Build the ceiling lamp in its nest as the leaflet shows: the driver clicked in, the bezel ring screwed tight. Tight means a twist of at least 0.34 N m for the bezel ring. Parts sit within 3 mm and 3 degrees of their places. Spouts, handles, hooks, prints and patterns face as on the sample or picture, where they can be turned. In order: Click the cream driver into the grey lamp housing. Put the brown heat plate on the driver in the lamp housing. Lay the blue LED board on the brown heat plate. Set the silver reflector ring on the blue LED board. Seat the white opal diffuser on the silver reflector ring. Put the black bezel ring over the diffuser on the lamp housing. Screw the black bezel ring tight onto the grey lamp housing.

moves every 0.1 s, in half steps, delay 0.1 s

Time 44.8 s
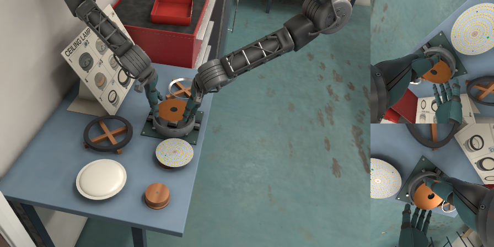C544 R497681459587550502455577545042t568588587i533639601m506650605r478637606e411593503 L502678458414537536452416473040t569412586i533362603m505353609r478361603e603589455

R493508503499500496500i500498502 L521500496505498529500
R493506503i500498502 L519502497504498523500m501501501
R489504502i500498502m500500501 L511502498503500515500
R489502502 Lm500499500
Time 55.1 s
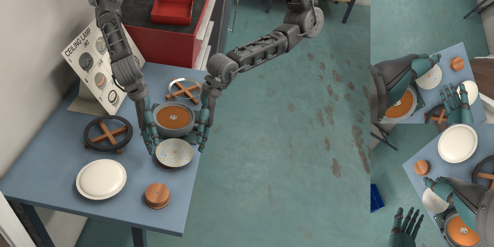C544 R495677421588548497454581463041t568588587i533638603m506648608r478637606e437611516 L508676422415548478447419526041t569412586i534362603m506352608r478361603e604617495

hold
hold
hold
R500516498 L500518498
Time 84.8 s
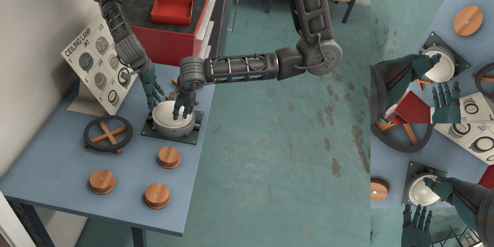C544 R496677460583551476470577557041t568588587i533638602m505648607r478640603e434616539 L493677461434550556436423494040t569412586i533363604m506352608r478361603e595615440

R514514492 L489514506i500499499e488506498
R507510493 L500510498e501500492
R509504494 L509504494
R511504494i502499501m502499501 L511502494i501500499
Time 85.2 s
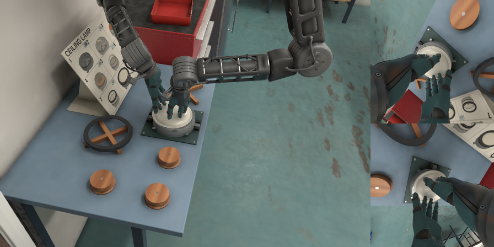C544 R499679458582551476469576557042t568588587i531639601m504649606r478640603e436617536 L491679462434551556436424494040t569412586i532362603m504352608r478361603e594615439

R513502494 L511502494500500502500i501499498
R514502492i502498502m502498502 L511502494i501499498
R511500494m502498502 L509498494i501498497m502500500
R507492497i501497502m502497503 L507490495
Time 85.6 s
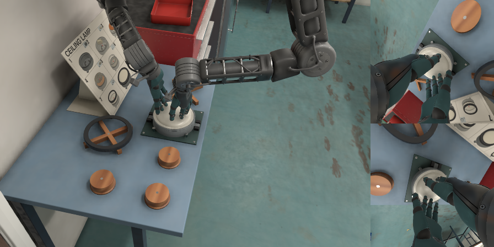C544 R501679456582552477469576558042t568588587i533639601m505650606r478640603e438618535 L493679460434551556436424494039t569412586i533364605m505352608r478361603e596614439

R500486500 L507484495i500498497
R489484506i500500499m499500500 L511484496
R484486509m499501499 L513486494
L509492496
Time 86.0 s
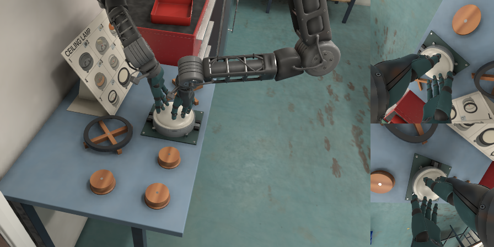C544 R501676457583551476470576557039t568588587i534637603m506647609r478640603e436617537 L495676459434551556436423494039t569412586i533365606m506352608r478361603e598613438

hold
hold
R482504488500498500500 L491504484500498500500m499500500
R464506473500494500500e477506473 L480506466500494500500
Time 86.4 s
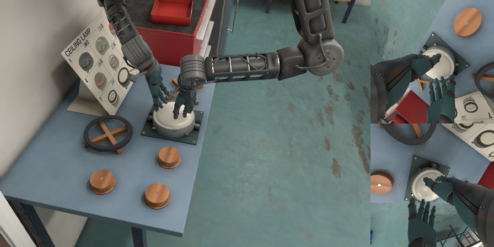C544 R500676457583550476470577557040t568588587i534637602m506648608r478640603e435617536 L496676459434550556436423494039t569412586i533365606m506352608r478361603e598613437

R441504454500490500500 L462504442500490500500
R426502441500488500500 L452502428500488500500
R417500434500486500500 L448500421500488500500
R413500431500486500500 L448500419500488500500e453516469
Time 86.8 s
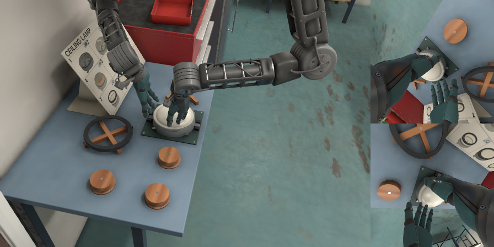C544 R488677449584550481466577555040t568588587i534637602m505648608r478640603e430618529 L488676447430550551437423489039t569412586i533365606m505352608r478361603e593615435

R412500428500486500500 L448500419500486500500e453514469
R414500429500486500500 L448498421500486500500e450512472
R414500429500486502500 L449498423500486500500
R416502429500486502500 L449500425498486500500
